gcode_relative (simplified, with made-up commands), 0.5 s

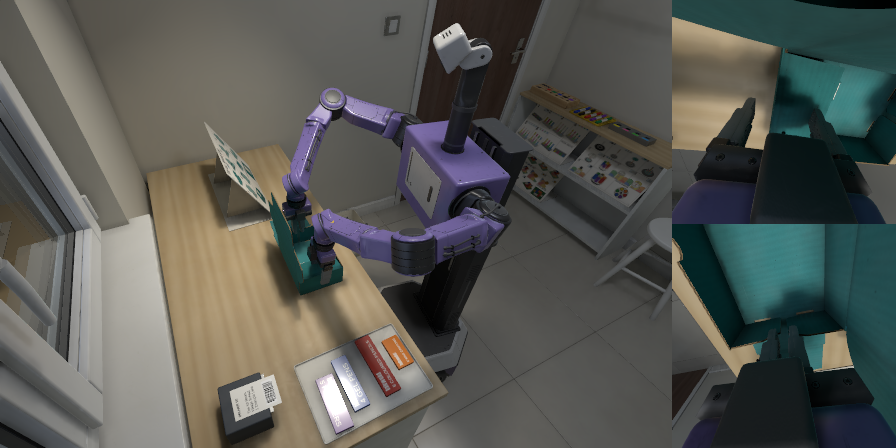R 504 -157 818, 1 0 -100, 99 13 1, 16. L 475 60 821, 9 -2 -100, 13 -99 3, 78. Base. Camera 652 797 1746, -22 -70 -69, -96 28 2

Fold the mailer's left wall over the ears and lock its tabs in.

T1 G91 G1 X0.0 Y0.0 Z0.0 A0.0 B0.0 C0.0 S16.8
T2 G91 G1 X1.1 Y9.9 Z-33.5 A5.5 B-17.8 C-0.5 S78.0
